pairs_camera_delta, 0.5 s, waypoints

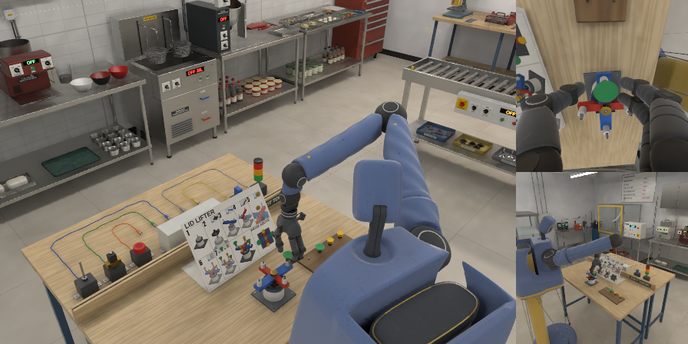R 114 318 1757, -1 88 48, 60 38 -70, 57, tips 0 -40 177, 15 39 178, -15 40 178. Base. Camera 1372, -1 -85 -53

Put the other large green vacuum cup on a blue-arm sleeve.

position x=+20 y=-38 z=-1 rotation rx=+3.1 ry=-0.5 rz=+1.8 grip=+1 thumb thumb_x=+0 thumb_y=+0 thumb_z=+0 index index_x=+0 index_y=+0 index_z=+0 middle middle_x=+0 middle_y=+0 middle_z=+0 | base forward=+0 left=+0 turn_left=+0.0
